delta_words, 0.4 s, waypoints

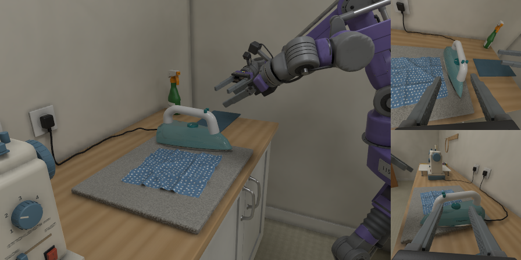R 103 254 1065, -71 23 -67, -69 0 73, 52. L 106 219 815, -59 55 59, 52 -31 80, 60. Camera 457, -1 37 93, 100 2 0

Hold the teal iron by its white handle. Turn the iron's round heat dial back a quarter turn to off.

R left 77 down 82 near 65 tipaway 1 cw 3 tipright 1 L left 95 down 54 away 120 tipnear 3 ccw 4 tipright 9
